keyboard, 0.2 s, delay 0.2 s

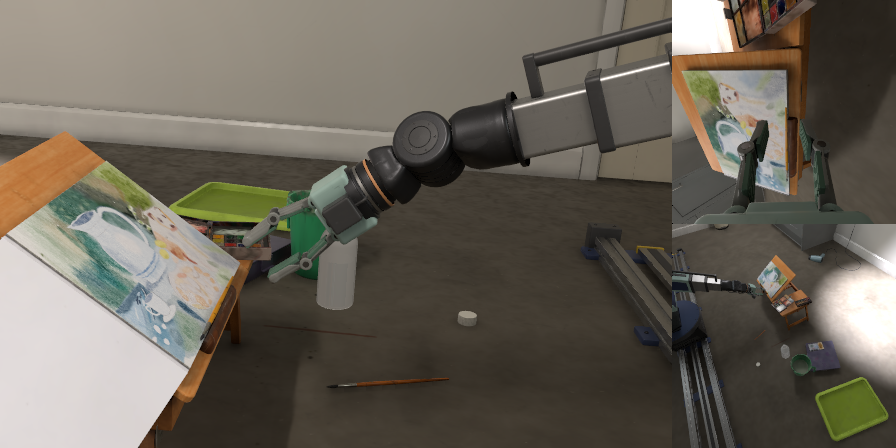R -58 346 976, -79 61 4, 61 79 -3, 40. Base. Camera 614, 2 30 95, 100 -7 0

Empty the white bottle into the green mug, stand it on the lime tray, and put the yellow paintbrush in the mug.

> a3 f4 w1 x9
